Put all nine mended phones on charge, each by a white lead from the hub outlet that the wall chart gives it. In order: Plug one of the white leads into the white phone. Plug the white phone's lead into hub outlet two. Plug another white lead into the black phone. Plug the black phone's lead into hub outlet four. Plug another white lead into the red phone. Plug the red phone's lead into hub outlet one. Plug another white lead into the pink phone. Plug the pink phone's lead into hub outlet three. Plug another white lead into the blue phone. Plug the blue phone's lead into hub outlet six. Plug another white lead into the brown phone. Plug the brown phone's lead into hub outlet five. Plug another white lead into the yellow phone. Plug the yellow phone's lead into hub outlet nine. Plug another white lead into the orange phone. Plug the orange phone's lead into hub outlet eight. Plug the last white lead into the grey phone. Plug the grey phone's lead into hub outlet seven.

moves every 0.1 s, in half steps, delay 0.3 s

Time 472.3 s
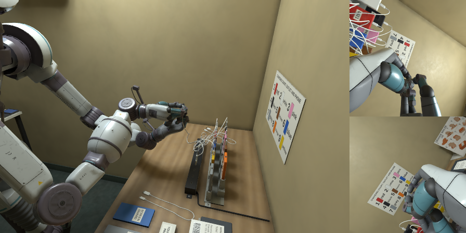C526 R513586456589500545545500411002t524542633i527573635m509556579e414629360 L511594457534415459409481464000t522455653i525432656m509444579e378639528

Rt500499500i500501500
Rt500497500i499503500
Rt500496500i499504500
hold
Rt500499500i500501500
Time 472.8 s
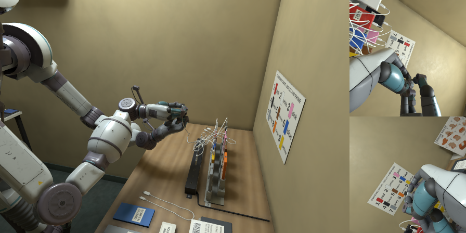C526 R513586457589500545545500411005t524540633i526576635m509556579e414629360 L511594457534415459409481464000t521455653i525433656m509444579e378639528

hold
R498498498
R493498497
R487496492m500499504
R480492485i500501500m500500507
R469488470m500500507e487502469 L498504502506500499500
R461486453m500500508e481500452 L498510502514500500500
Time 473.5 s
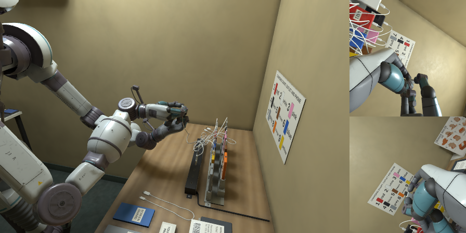C526 R512586456589500545545500411009t524537633i526578635m509555579e413629359 L511594457534415459409481464000t521456653i525433656m509444579e378639528

R454486432m500500507e470498432 L501520504527500504500
R453486412498500500500m500499505e463492410 L501526504537502505500
R463490398493498505500m500500503e462478392 L498534502547502505500
R478492392487496508500e464462380 L500538500555502506500
R497494385483494511500e467442369 L502540498559502506500
